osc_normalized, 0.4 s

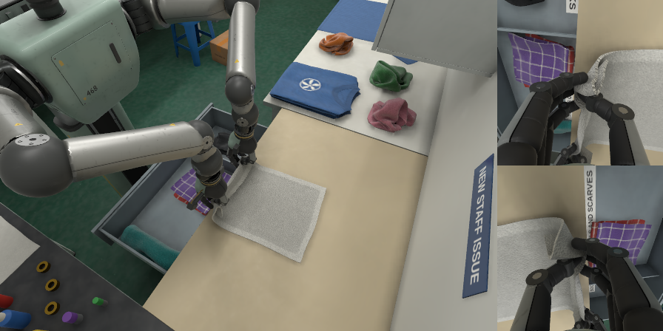R 510 -74 847, -10 3 -99, -99 0 10, 2, tips 0 -7 143, 23 -2 143, 0 13 148, -23 3 144. L 509 102 847, -11 -2 -99, 99 0 -11, 2, tips 0 6 142, 23 1 142, 0 -14 148, -23 -3 144. Base. Camera 832 -359 1592, -32 49 -81, 87 49 -4

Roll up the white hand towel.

[0.018, -0.002, 0.014, 0.007, 0.126, 0.003, 1.00, 0.000, 0.000, 0.000, 0.000, 0.000, 0.000, 0.000, 0.000, 0.000, 0.000, 0.000, 0.000, 0.025, -0.005, 0.017, -0.007, 0.129, -0.003, 1.00, 0.000, 0.000, 0.000, 0.000, 0.000, 0.000, 0.000, 0.006, -0.002, 0.000, 0.000, 0.000, 0.000, 0.000, 0.000]
